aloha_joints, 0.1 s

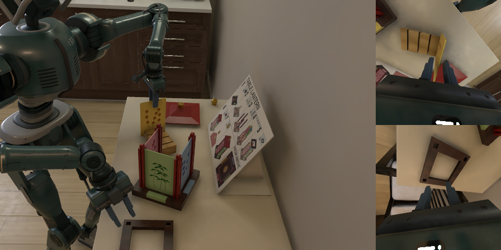R joints 87 51 -99 97 -109 62 -102, 554 -245 126, 38 6 -93, 39 89 22, 36. L joints 108 67 -113 132 -88 83 -60, 326 253 170, -3 2 -100, -83 55 4, 24. Torso joints 414. Base. Camera 981 -742 895, -37 73 -57, 88 48 5
[1.892, 1.163, -1.974, 2.308, -1.529, 1.442, -1.043, 0.22, 1.517, 0.891, -1.720, 1.699, -1.896, 1.088, -1.786, 0.33, 0.414, 0.000, 0.000, 0.000]

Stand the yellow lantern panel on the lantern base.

[1.854, 1.162, -1.992, 2.309, -1.577, 1.411, -1.036, 0.22, 1.517, 0.891, -1.720, 1.699, -1.896, 1.088, -1.786, 0.33, 0.414, 0.000, 0.000, 0.000]
